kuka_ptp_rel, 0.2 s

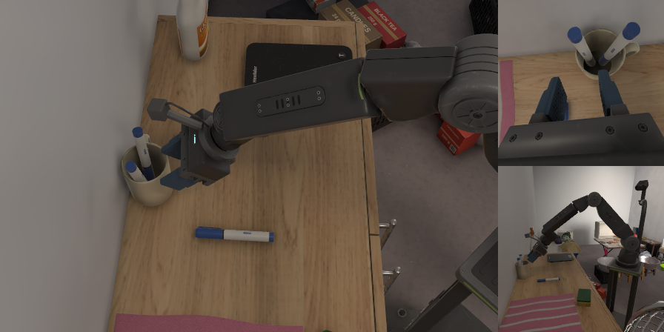R joints -30 40 89 53 16 -67, 504 300 137, 45 51 -73, 77 -64 2, 45. Camera 97 518 931, 36 -34 -87, -68 -74 0

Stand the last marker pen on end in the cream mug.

PTP_REL {A1 1.31, A2 -2.45, A3 5.09, A4 13.91, A5 -1.06, A6 4.50}
GRIP(46.1)
